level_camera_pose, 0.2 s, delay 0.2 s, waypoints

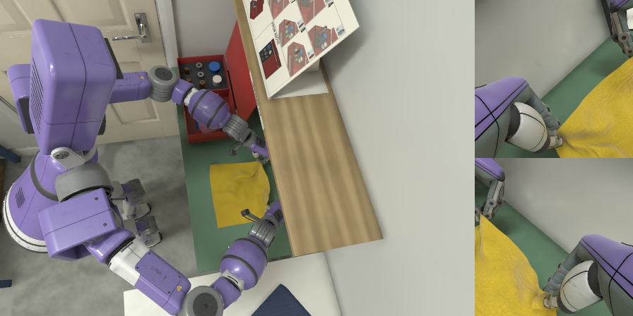R 242 1059 209, -1 97 24, 81 -14 58, 0, tips 14 40 125, 21 52 126, 3 50 127, -13 47 121. L 210 1057 395, 12 99 -11, -97 14 18, 0, tips 15 -44 124, 22 -51 126, 6 -48 125, -13 -47 121. Base. Camera 1113, 10 93 36, 99 -11 0
R560765302499597524581486558000t500500500i500500500m500500500r500500500 L553764349512599489403514518000t500500500i500500500m500500500r500500500 B500500500

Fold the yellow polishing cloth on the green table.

R560764302498597525580486558000t506542476i498475487m503485491 L552763348512599489403514518000t507462477i497526487m499511494r500499500
